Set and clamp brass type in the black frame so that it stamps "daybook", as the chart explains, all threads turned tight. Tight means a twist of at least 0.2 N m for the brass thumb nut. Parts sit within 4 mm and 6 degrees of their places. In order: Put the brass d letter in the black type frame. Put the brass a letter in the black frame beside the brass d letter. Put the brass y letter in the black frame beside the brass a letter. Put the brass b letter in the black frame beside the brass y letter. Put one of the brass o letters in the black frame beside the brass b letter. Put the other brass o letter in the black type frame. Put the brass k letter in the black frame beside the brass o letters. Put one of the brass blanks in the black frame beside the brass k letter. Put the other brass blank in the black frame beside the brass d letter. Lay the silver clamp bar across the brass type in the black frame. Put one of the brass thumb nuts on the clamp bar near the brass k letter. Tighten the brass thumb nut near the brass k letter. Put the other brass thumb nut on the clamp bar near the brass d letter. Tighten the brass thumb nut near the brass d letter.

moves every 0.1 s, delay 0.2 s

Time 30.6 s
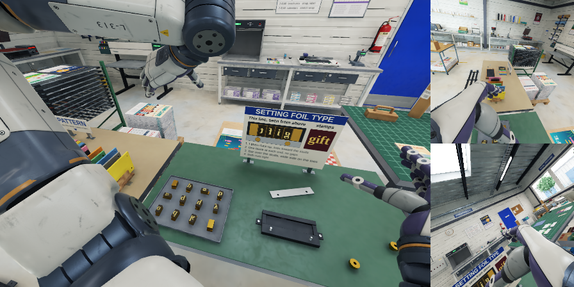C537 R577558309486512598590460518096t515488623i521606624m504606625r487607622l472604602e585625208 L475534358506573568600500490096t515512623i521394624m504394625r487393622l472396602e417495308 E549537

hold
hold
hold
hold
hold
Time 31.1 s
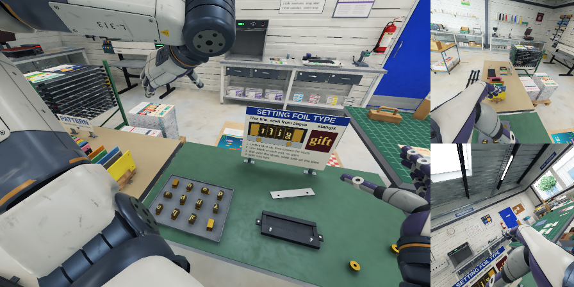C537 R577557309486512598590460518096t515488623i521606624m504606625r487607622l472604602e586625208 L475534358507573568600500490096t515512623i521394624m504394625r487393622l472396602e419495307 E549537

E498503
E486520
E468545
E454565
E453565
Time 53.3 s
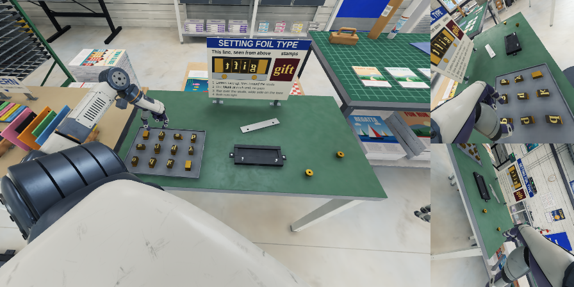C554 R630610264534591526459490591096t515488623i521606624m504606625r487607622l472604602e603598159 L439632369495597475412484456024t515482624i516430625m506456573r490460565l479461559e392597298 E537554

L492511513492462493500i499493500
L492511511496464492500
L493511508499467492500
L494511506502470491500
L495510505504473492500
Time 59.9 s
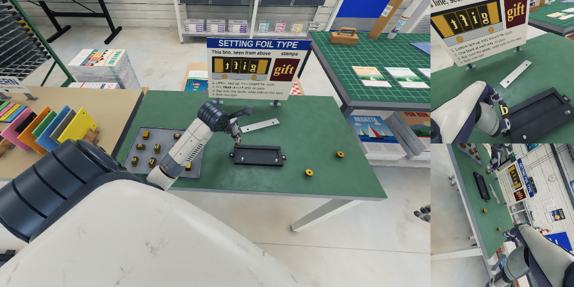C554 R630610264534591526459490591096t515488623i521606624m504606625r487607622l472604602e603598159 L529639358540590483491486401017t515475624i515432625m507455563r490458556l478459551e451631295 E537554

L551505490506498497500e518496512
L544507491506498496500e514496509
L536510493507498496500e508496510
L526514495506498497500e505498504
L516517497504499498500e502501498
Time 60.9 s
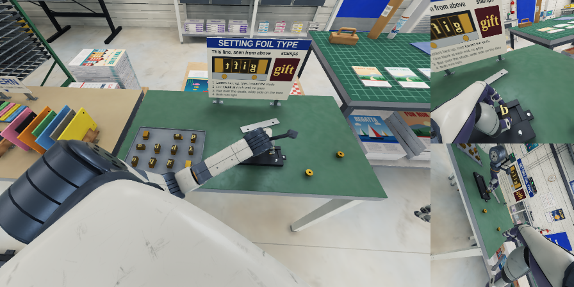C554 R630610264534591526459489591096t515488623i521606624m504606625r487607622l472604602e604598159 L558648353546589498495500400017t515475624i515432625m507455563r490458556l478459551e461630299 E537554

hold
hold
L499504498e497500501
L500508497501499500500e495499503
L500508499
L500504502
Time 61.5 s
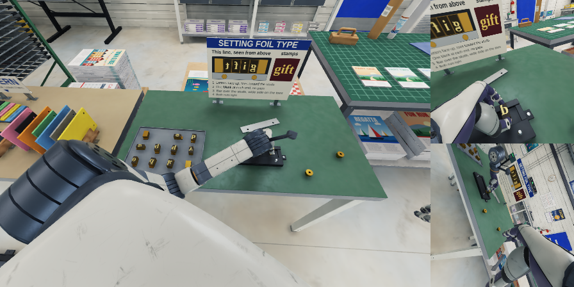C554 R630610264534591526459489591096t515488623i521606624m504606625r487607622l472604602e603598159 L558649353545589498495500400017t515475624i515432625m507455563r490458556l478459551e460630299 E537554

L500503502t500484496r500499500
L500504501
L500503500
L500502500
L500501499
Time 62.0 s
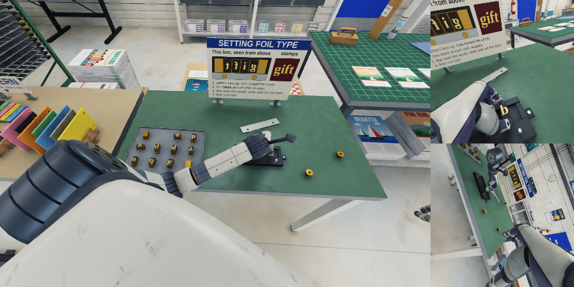C554 R630610264534591526459489591096t515488623i521606624m504606625r487607622l472604602e603598159 L558652353545589499496501400017t514475624i515432625m507455563r490457556l478459551e459630299 E537554

L500502499
hold
L500500500
hold
hold
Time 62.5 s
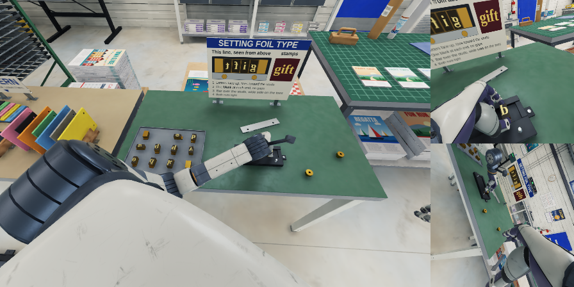C554 R630610264534591526459489591096t515488623i521606624m504606625r487607622l472604602e603598159 L558653353545589499496501400017t514475624i515432625m507455563r490457556l478459551e459630299 E537554

Lt501492498i502508498
Lt501500500i500501500
Lt500502500i500498500
Lt500504500i499496500
Lt500507500i500492500m500501503r500501502l500501501
Lm500501507r500503503l501502505
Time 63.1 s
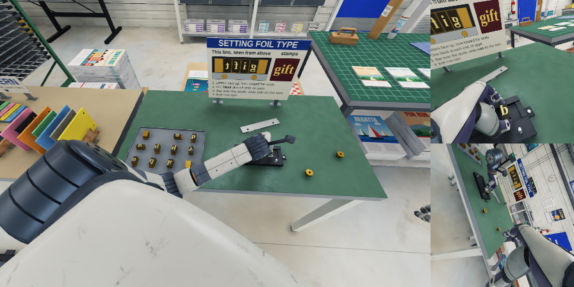C554 R630610264534591526459489591096t515488623i521606624m504606625r487607622l472604602e603598159 L558652353546589499496501400020t514477624i515430625m507455563r490457556l478459551e459630299 E537554

Lt501504500m500502507r500502506l500501504
Li500499500m500501507r500501504l500501503
L500496500m500500505l501501504
L499489500r500500502l501501504
L494481500m500499502r500500502l501500504
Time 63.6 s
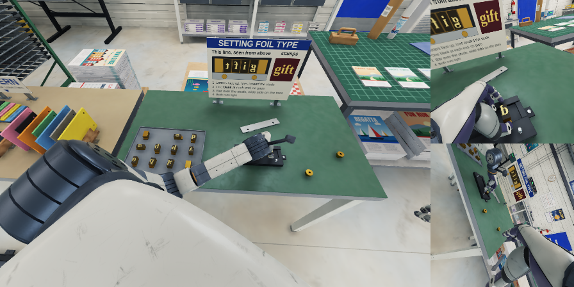C554 R630610264534591526459489591096t515488623i521606624m504606625r487607622l472604602e603598159 L558652353546589499496501400028t515483624i515423625m507457571r490460561l478460555e459630299 E537554

L485477501499501501500r500500502l500500502
L472477502498505502500r500500502
L459482504497509502500r500500502
L446488505495514503500r500500502e444485519
L437491507494518504500
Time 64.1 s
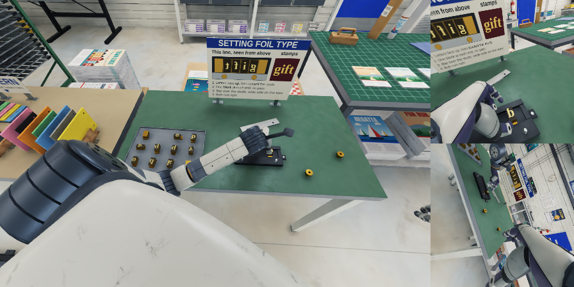C554 R630610264534591526459489591096t515488623i521606624m504606625r487607622l472604602e603598159 L550643353544590496492499400029t515484624i515423625m506456574r490460565l478461559e451628303 E537554

L431493507494520504500
L431496506494521503500
L429497506494521502500
L429498506495522502500
L429499506496521501500
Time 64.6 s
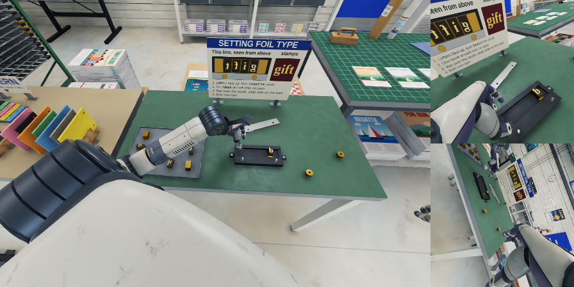C554 R630610264534591526459489591096t515488623i521606624m504606625r487607622l472604602e603598159 L520640355535591476463489408029t515484624i515423625m507456574r490460566l478461560e417614309 E537554

L430499506497521500500e447451493
L431499506498521499500e458458488
L431500505499522499500e468469484
L431501505500522499500e477480482
L431501504501523498500e484490482
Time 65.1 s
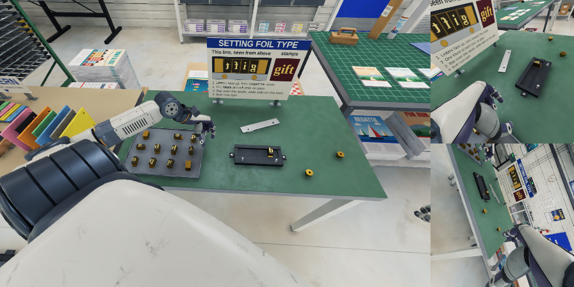C554 R630610264534591526459489591096t515488623i521606624m504606625r487607622l472604602e603599159 L481639358521589460430485430029t515484624i515423625m507456574r490460566l478461560e393592305 E537554

L431501504503523498500
L430502503504524498500
L433503503505524498500
L437504502506524497500
L442505502506522497500
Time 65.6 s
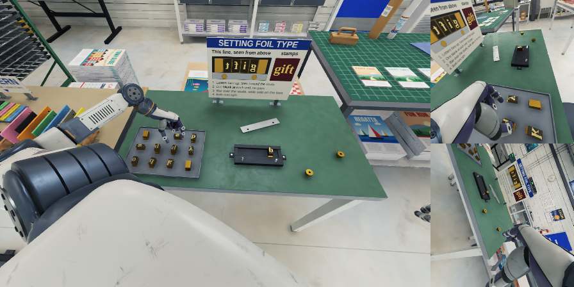C554 R630610264534591526459489591096t515488623i521606624m504606625r487607622l472604602e603598159 L450639360510591460410491457029t515484624i515423625m507456574r490460566l478461560e387588298 E537554

L447506501507521498500
L454507501507520498500
L461508500507519499500
L469509500507516499500
L477512500506513499500
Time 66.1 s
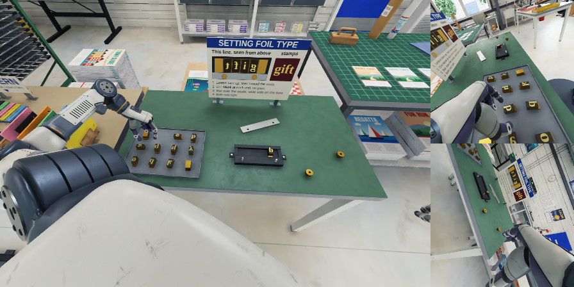C554 R630610264534591526459489591096t515488623i521606624m504606625r487607622l472604602e604598159 L423642361501595470400499493029t515484624i515423625m507456574r490460566l478461560e386587298 E537554

L486513500504509499500
L493512500
L498508500500501501500
hold
hold
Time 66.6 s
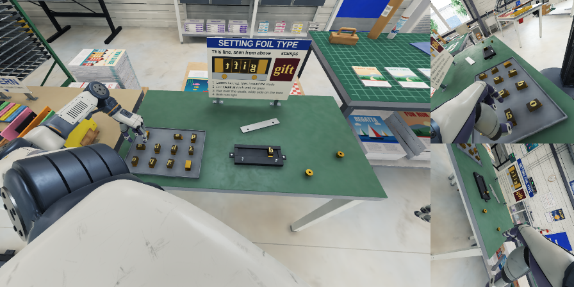C554 R630610264534591526459489591096t515488623i521606624m504606625r487607622l472604602e604598159 L416647361499597476400501506029t515484624i515423625m507456574r490460566l478461560e387588299 E537554

hold
L500509500500501500500e501499502
L500517500e503501504
R500500500 L500519500
L501515500
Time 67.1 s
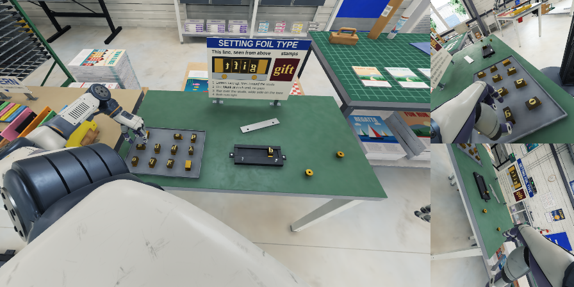C554 R630610264534591526459490591096t515488623i521606624m504606625r487607622l472604602e603598159 L416651361498597476400500506029t515484624i515423625m507456574r490460566l478461560e387588300 E537554

L500510500
L500505500
hold
hold
hold
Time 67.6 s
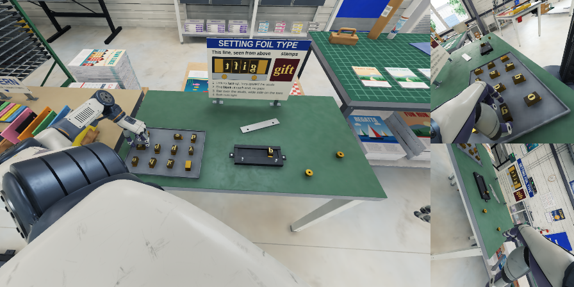C554 R630610264534591526459489591096t515488623i521606624m504606625r487607622l472604602e603598159 L416655361498597476400500506029t515484624i515423625m507456574r490460566l478461560e389590300 E537554

Lt500495500i500505500
hold
Li500505500
Lt500496500i500505500
Li500505500
Lt500497500i500505500
Lt500496500i500501500
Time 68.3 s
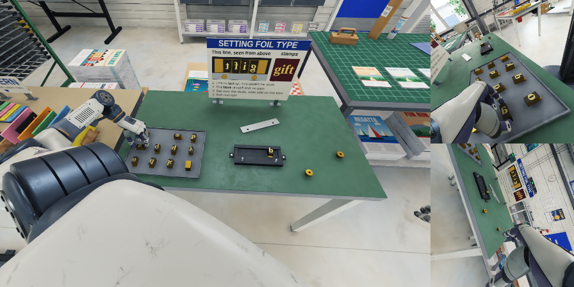C554 R630610264534591526459489591096t515488623i521606624m504606625r487607622l472604602e603598159 L416655361498597476400500506020t515477624i515429626m507456574r490460566l478461560e389590300 E537554

Lt501498499i501504499
Lt501491498i502510497m500500498r500500498l501499498
Lt501486497i502517496m500500497r500500497
L501496500t501483496i502517495m500500497l501499497
L501488500i502516496m500500497r500500497
L506479500t501482496i502516496m500500497r500500497l500500498
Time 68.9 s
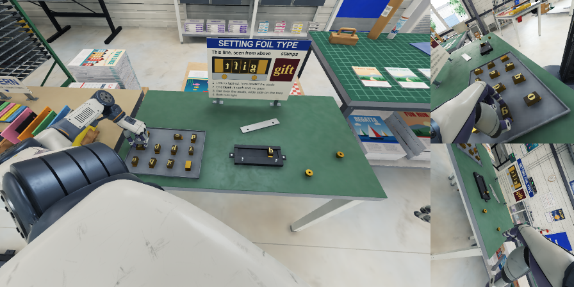C554 R630610264534591526459489591096t515488623i521606624m504606625r487607622l472604602e603598159 L416655361498597476400500506017t515476624i515432625m507456572r490460564l479460558e389589300 E537554

L515473499500499500500m500500497l500500498
L529473498500495500500t502483496m500500497r500500497l500500498
L545477497500490500500
L558483496500484500500i503517495m500500497r500499497l500499498e499507490
L567488496500480500500
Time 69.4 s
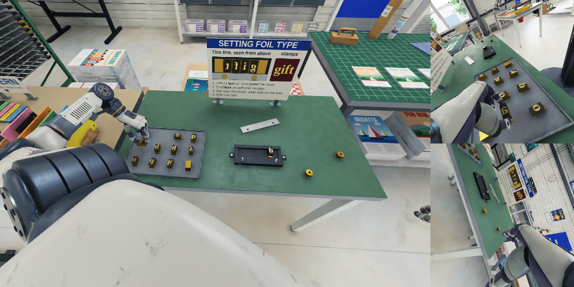C554 R630610264534591526459490591096t515488623i521606624m504606625r487607622l472604602e603598159 L423645361499597476400500502016t515475624i515432625m507456567r490460560l479460554e387588297 E537554

L572491496500478499500m500500497r500499498l500499498
L573493496500477499500
L574495496500477499500
L575497495500476499500m500499499r500499499l500499499
L576497495501476499500
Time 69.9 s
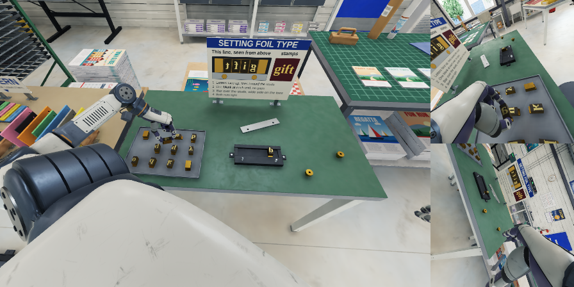C554 R630610264534591526459490591096t515488623i521606624m504606625r487607622l472604602e604598159 L460639359507597477406499466016t515476624i515432625m507456563r490459557l478459552e389592296 E537554

L575498495501476499500
L575498495501476500500r499499499e533527522
L575499496500476499500e548542519
R500500500500500500500 L576499496501475499500e562552514
L576500495501474500500e574553509
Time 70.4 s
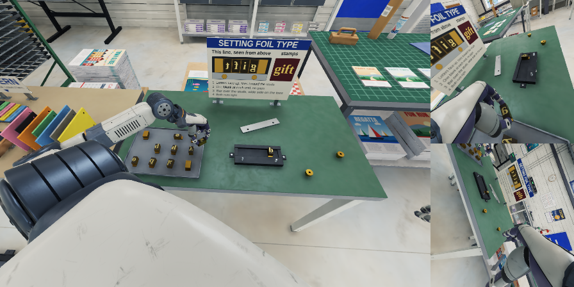C554 R630610264534591526459490591096t515488623i521606624m504606625r487607622l472604602e604598159 L496639356516597481427499432017t515476624i515432625m507455563r490458556l478458551e401603306 E537554

L575500495501474500500
L572500495501475500500
L565502495501475500500
L558504495500476500500
L551506496500478500500
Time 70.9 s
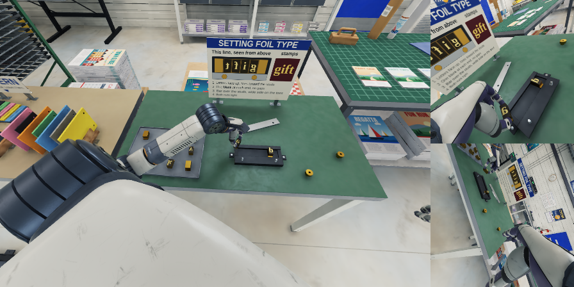C554 R630610264534591525459490591096t515488623i521606624m504606625r487607622l472604602e604598159 L528639355522597489457500410017t515476624i515432625m507455563r489458556l478458551e439624307 E537554

L544508496500480500500
R500500500 L535512496501483500500e542503493
L524516497501487501500e523499500
L513516499501492501500e509498504
L505513500e501499502
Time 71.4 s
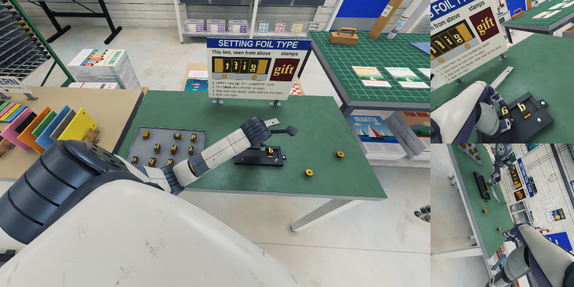C554 R630610264534591525459490591096t515488623i521606624m504606625r487607622l472604602e603598159 L551644353524597498492500400017t515476624i515432625m507455563r489458556l478458551e463628304 E537554

L501509500
hold
hold
L500500500
hold
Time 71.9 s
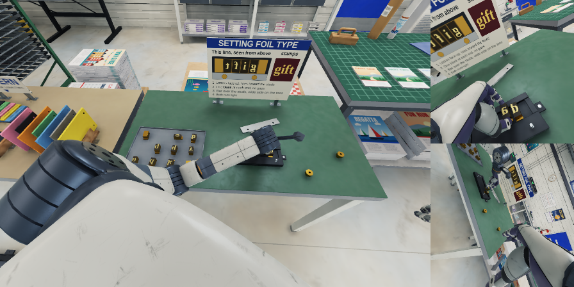C554 R630610264534591526459490591096t515488623i521606624m504606625r487607622l472604602e604598159 L552648353524597499495500400017t515476624i515432625m507455563r489458556l478458551e464627304 E537554

hold
L501504500
L502508499500501499500
L502508500
L501505502
L501503502
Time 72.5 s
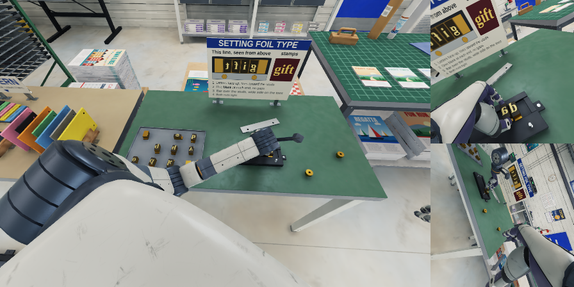C554 R630610264534591526459490591096t515488623i521606624m504606625r487607622l472604602e603598159 L553650353524597499494500400017t515476624i515432625m507455563r489458556l478458551e463628304 E537554

L500504501
L501503500
L502503500
hold
L501501500
